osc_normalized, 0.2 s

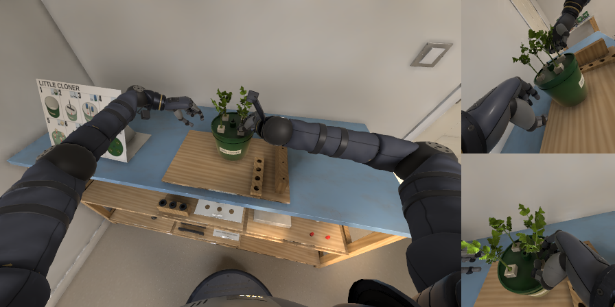R 607 -83 186, 45 61 -66, 81 -59 1, 0, tips 18 34 106, 20 54 107, 7 44 67, -10 41 60, -22 40 55. L 696 94 149, 7 -45 -89, -15 88 -45, 22, tips 15 -21 124, 15 -73 125, 6 -43 74, -10 -40 66, -21 -39 59. Camera 129 -6 562, 67 -5 -74, -8 -100 0

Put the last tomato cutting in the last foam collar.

[-0.068, -0.090, 0.000, 0.000, 0.000, 0.000, 0.77, 0.000, -0.031, -0.001, -0.006, 0.054, 0.004, 0.000, 0.000, 0.019, -0.002, 0.001, 0.011, -0.002, -0.003, 0.009, 0.000, 0.000, 0.000, 0.000, 0.000, 0.000, 0.55, 0.000, 0.000, 0.000, 0.000, 0.000, 0.000, 0.000, 0.000, 0.000, 0.000, 0.000, 0.000, 0.000, 0.000, 0.000]
